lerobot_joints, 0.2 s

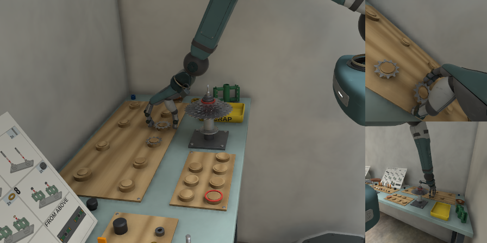R joints 6 52 103 -13 0, 651 -49 18, 2 0 -100, 99 -11 2, 68, tips 15 5 124, 24 89 126, 7 88 126. Torso joints 630. Base. Camera 329 951 533, 22 -87 -44, -97 -22 -5
{"j1.pos": 6.2, "j2.pos": 51.6, "j3.pos": 103.0, "j4.pos": -12.7, "j5.pos": 0.4, "grip.pos": 71, "thumb_x.pos": 15.1, "thumb_y.pos": 5.5, "thumb_z.pos": 124.4, "index_x.pos": 23.9, "index_y.pos": 88.5, "index_z.pos": 125.6, "middle_x.pos": 6.7, "middle_y.pos": 88.2, "middle_z.pos": 125.7, "t1.pos": 629.6, "forward.pos": 0.0, "left.pos": 0.0, "turn_left.pos": 0.0}

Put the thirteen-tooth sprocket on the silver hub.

{"j1.pos": 6.2, "j2.pos": 51.6, "j3.pos": 102.9, "j4.pos": -12.7, "j5.pos": 0.4, "grip.pos": 64, "thumb_x.pos": 15.1, "thumb_y.pos": 11.4, "thumb_z.pos": 124.4, "index_x.pos": 23.9, "index_y.pos": 83.5, "index_z.pos": 125.6, "middle_x.pos": 6.7, "middle_y.pos": 82.2, "middle_z.pos": 125.7, "t1.pos": 629.7, "forward.pos": 0.1, "left.pos": 0.0, "turn_left.pos": 0.0}
